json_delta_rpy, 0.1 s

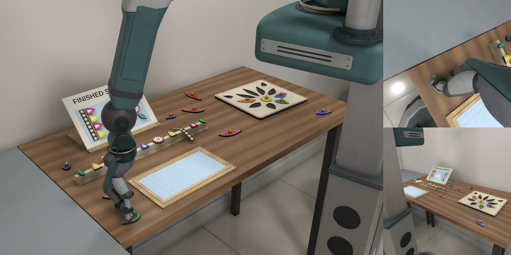R 312 389 13, -60 -8 -80, 79 11 -60, 0, tips 46 45 119, 20 45 120, 5 40 64. Base. Camera -256 961 671, 51 -72 -48, -82 -58 0

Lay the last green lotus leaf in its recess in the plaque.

{"arm": {"thumb": {"thumb_x": 0.0, "thumb_y": -1.2, "thumb_z": 0.1}}}
